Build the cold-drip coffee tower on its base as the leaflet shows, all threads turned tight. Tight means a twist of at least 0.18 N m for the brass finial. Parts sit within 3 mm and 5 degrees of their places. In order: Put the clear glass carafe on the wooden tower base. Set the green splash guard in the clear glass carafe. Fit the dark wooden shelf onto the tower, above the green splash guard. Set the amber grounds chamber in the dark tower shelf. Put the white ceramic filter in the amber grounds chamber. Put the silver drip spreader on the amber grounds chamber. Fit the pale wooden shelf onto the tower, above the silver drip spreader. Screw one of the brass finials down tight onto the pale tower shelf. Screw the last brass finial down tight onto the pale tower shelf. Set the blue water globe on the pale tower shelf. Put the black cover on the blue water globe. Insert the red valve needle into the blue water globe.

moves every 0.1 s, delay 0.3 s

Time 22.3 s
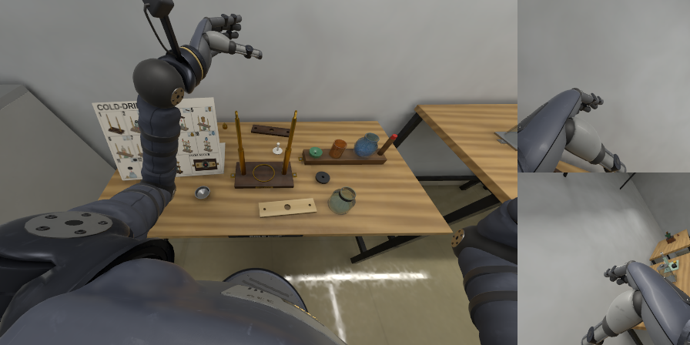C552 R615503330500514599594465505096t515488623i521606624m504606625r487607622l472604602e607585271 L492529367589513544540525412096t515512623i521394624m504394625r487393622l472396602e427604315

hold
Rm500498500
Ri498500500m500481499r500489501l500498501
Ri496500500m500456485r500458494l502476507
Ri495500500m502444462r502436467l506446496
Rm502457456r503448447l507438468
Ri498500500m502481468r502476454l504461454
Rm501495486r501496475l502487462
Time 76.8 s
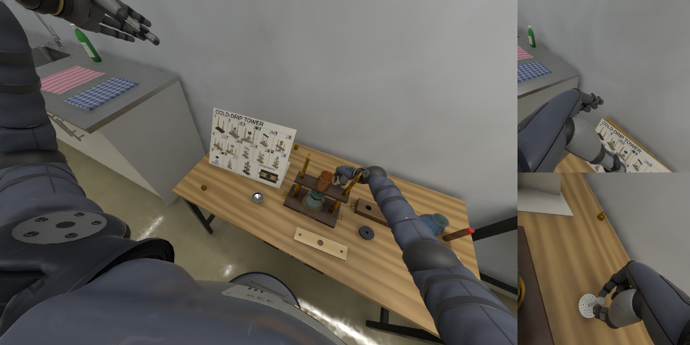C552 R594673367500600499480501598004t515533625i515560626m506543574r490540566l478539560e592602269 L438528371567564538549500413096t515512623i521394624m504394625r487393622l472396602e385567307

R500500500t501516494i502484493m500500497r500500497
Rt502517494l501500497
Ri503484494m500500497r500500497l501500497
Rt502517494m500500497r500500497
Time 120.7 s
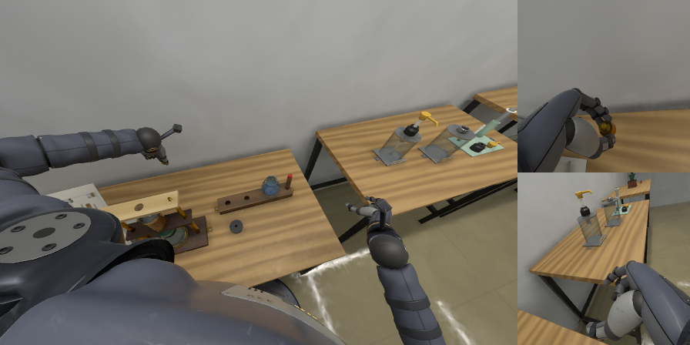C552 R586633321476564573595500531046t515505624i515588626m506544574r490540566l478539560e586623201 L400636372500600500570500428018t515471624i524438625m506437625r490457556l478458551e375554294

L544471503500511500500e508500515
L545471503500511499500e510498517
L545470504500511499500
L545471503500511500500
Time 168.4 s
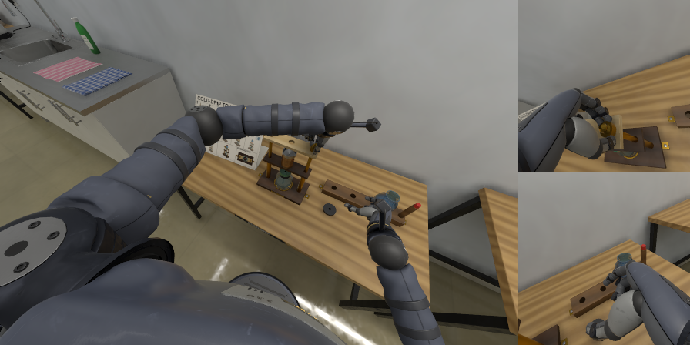C552 R586634321476564573595500531046t515505624i515588626m506544574r490540566l478539560e585623200 L549607361499600501491501400021t515473625i524438626m506436626r490460566l478461559e466565337

L499499500500520500500t502477492i498511496m499512495l501499497
L500499500500520500500t500477492i498512496m499513495r500500497
L500499500500520500500t498474490i498514495m499513494r500500497l500500498
L500499500500520500500t498471488i498516494m500514494l500500498
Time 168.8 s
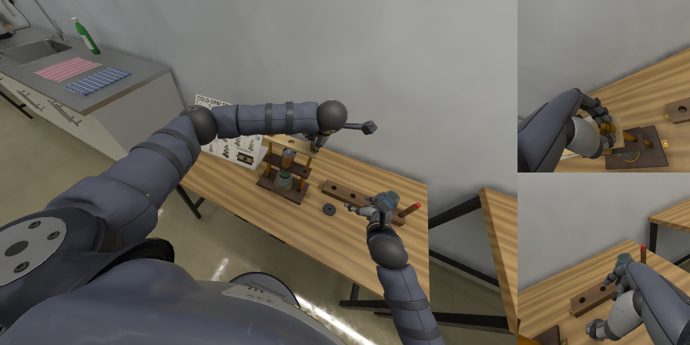C552 R586634321476564573595500531046t515505624i515588626m506544574r490540566l478539560e585623200 L549607361499600501475501403017t517470624i524438625m506437625r490460564l479460557e463566338

L500499500500520499500t496468486i498518493m500514493r500500497l500500498e485497502
L501499499500520499500l500499498
L501499499500520500500t492468486r500499497l500499498
L501499499500520500500t490469486m501513494l500499498
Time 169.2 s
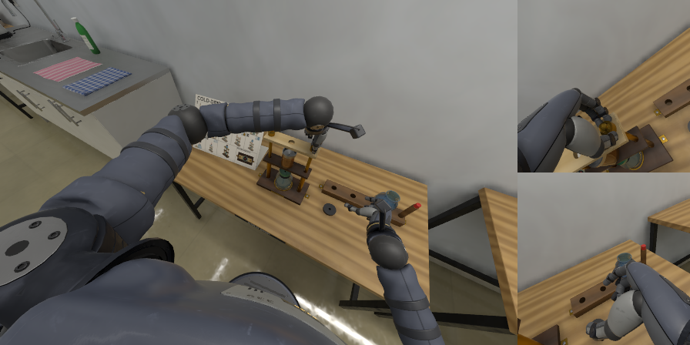C552 R586634321476564573595500531046t515505624i515588626m506544574r490540566l478539560e585623200 L549607362499600501448500415015t522469624i524438625m505440624r490460561l479460555e456566338

L501499499500521499500
L501499499500519499500t487470486i496516493r499499498l500499498
L501499499500512500500
Lt484470486
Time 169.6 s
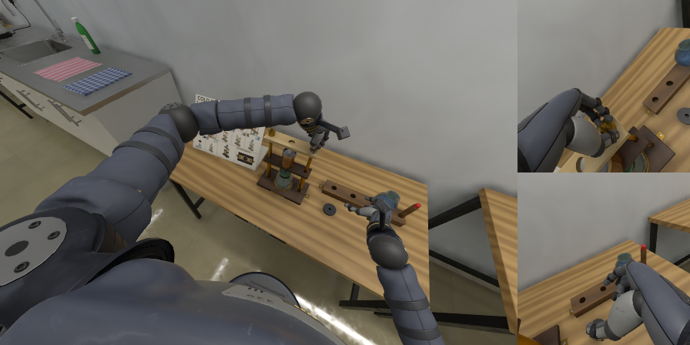C552 R586634321476564573595500531046t515505624i515588626m506544574r490540566l478539560e585623200 L549607362499600502426501433013t525468623i525439625m504440624r490459558l479459552e451565339

Lt483470486i496516494r500498499
hold
L500500499500500500500
hold
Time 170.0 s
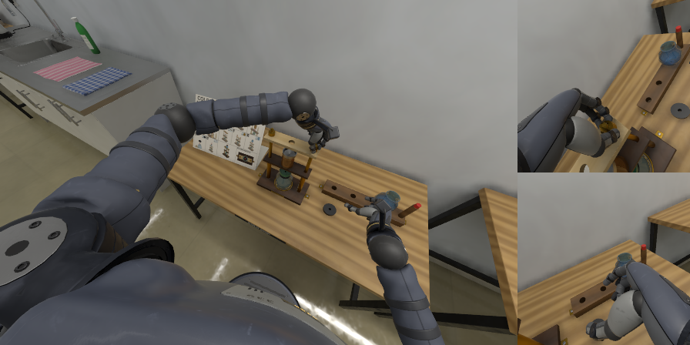C552 R586634321476564573595500531046t515505624i515588626m506544574r490540566l478539560e585623200 L549607362500600502417501444013t526468623i525439625m505441624r490458556l478458551e448565339

hold
hold
L501500499t489474489i497513495m501511494
L501499499499502500500t494491497i499505498m501504498
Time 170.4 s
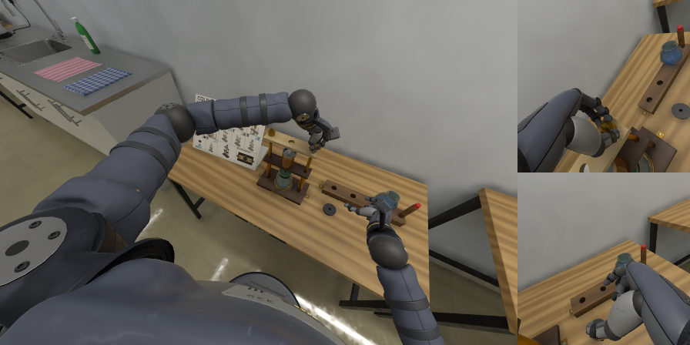C552 R586634321476564573595500531046t515505624i515588626m506544574r490540566l478539560e585623200 L548607362500600503418501443013t526467623i525438625m505440625r490457555l478458551e448565339

Lt500501500i500499500m500499500
Lt500502500i500498500m500498500
Lt499503500i500497500m500496500
Lt489496500i498502500m502501500r500503510l501503509
Lt490485496i497508498m501508497r500503508l501503507
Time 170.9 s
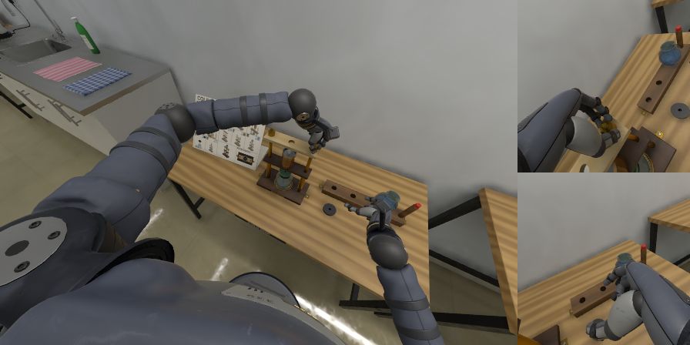C552 R586634321476564573595500531046t515505624i515588626m506544574r490540566l478539560e585623200 L549607361500600502417501444015t527469623i525437625m505440625r490457555l478458551e448565339

L499500500499501500500t492484496r500501503l500501503
Lt496481494i499508498m500511496l501499498
Lt498478492i499508497m500513494
Lt498476491i499509497m500515494r500500497l501499498
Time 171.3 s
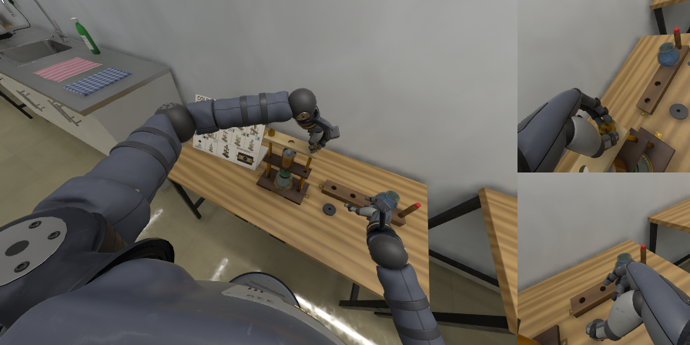C552 R586634321476564573595500531046t515505624i515588626m506544574r490540566l478539560e585623201 L549607361500600502417501445016t523469624i523439625m506437625r490460563l479461557e448565339

Lt499473489i498510496m499516493l500500498
L499500502500506500500t499470487i498512496m499518492r500499497l500500498
L499500502500513500500t499470486i498513495m499519491l500500498
L498500502500516500500t497471487i498513495m500519491r500499498l500499498
L497500502500517500500t495474488i498513495
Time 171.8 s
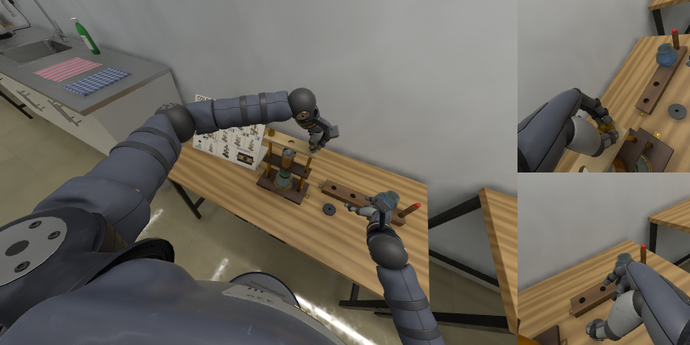C552 R586634321476564573595500531046t515505624i515588626m506544574r490540566l478539560e585623200 L549607361500600501416501445013t524467624i523440624m506437625r490459559l479460554e448565339

L497499502500517500500
L497499502500517500500t491475488m501515493r499499499l500499499
L497500501500517500500
L497499501500516500500
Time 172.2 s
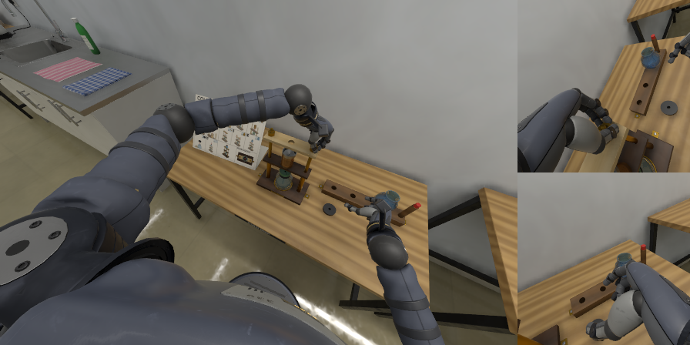C552 R586634321476564573595500531046t515505624i515588626m506544574r490540566l478539560e585623200 L549607361500600501406501465004t529460622i523442624m505440625r490458557l478459551e447565339

L497499501500510500500
hold
Lt489485492
L496500501
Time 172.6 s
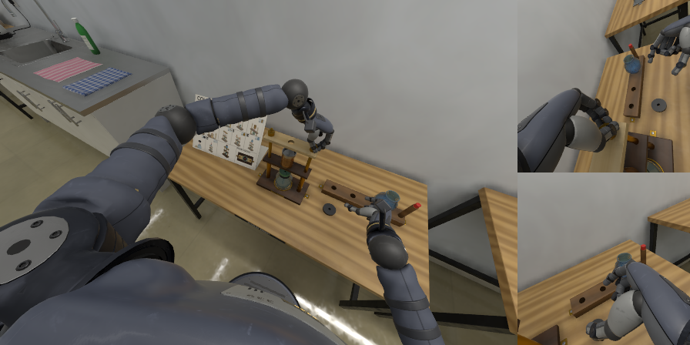C552 R586634321476564573595500531046t515505624i515588626m506544574r490540566l478539560e585623200 L549607361501600501401501489000t531456620i523441624m506441624r490457556l478458551e448566338

L498499500500500500500
hold
L498499500
hold
L499499499500500500500
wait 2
